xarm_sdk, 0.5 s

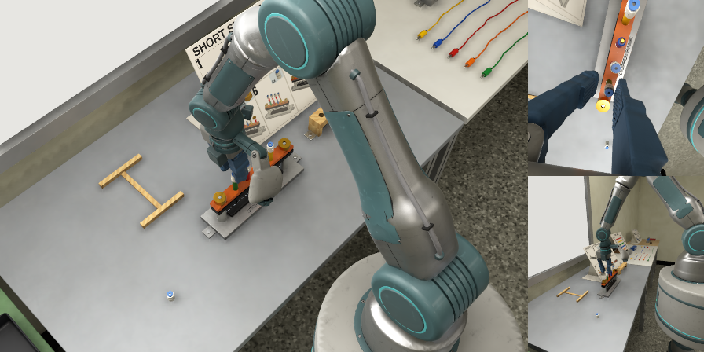R 491 -7 142, -1 -14 -99, -100 -9 3, 26. Camera -98 416 1187, 43 -36 -82, -64 -77 0
arm.set_servo_cartesian([490.6, -7.0, 141.8, 178.4, -8.1, -84.5])
arm.set_gripper_position(248)

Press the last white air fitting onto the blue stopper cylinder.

arm.set_servo_cartesian([471.8, 48.7, 161.1, 178.6, -6.3, -84.6])
